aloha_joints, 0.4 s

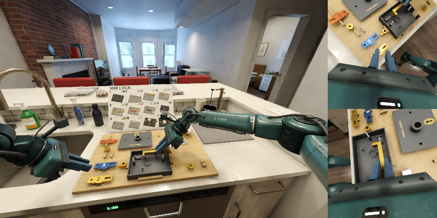R joints 92 35 -100 84 -54 53 -54, 522 -38 980, -1 66 -75, 100 1 -1, 11. L joints 40 62 -24 126 -93 80 -3, 421 205 1037, 34 -50 -80, -81 -59 3, 18. Torso joints 397. Base. Camera 121 -12 1358, 90 -11 -41, -13 -99 0
[0.693, 1.087, -0.416, 2.202, -1.621, 1.403, -0.054, 0.16, 1.606, 0.604, -1.737, 1.473, -0.951, 0.931, -0.943, 0.10, 0.397, 0.000, 0.000, 0.000]

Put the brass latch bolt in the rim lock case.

[0.693, 1.087, -0.416, 2.202, -1.621, 1.402, -0.054, 0.16, 1.591, 0.600, -1.747, 1.473, -0.970, 0.913, -0.947, 0.00, 0.397, 0.000, 0.000, 0.000]
